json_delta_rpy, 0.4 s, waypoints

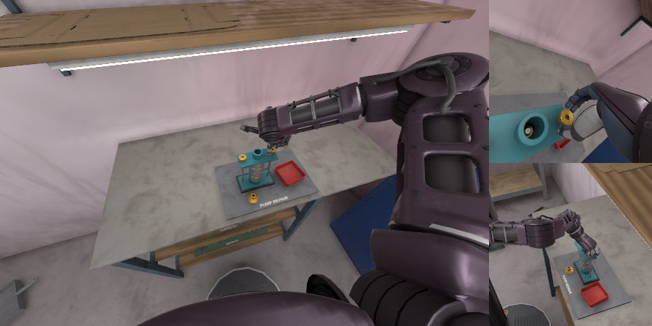R 513 -160 1093, -1 1 -100, 79 -61 -1, 31, tips 13 17 104, 20 61 105, 5 61 105, -8 34 54, -18 33 47. Base. Head -7 52. Camera 126 -12 1519, 62 -7 -78, -12 -99 0

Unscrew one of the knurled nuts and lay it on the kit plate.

{"arm": {"position": {"x": -0.2, "y": -1.2, "z": 0.3}, "rotation": {"roll": -1.0, "pitch": -0.2, "yaw": -47.6}, "grip": 0.39, "thumb": {"thumb_x": -0.1, "thumb_y": 0.0, "thumb_z": 0.6}, "index": {"index_x": 0.1, "index_y": 0.2, "index_z": 0.4}, "middle": {"middle_x": 0.0, "middle_y": -0.5, "middle_z": -0.1}, "ring": {"ring_x": 0.0, "ring_y": -0.3, "ring_z": 0.6}, "little": {"little_x": 0.0, "little_y": 0.0, "little_z": 1.3}}, "base": {"forward": -0.1, "left": 0.0, "turn_left": 0.0}}
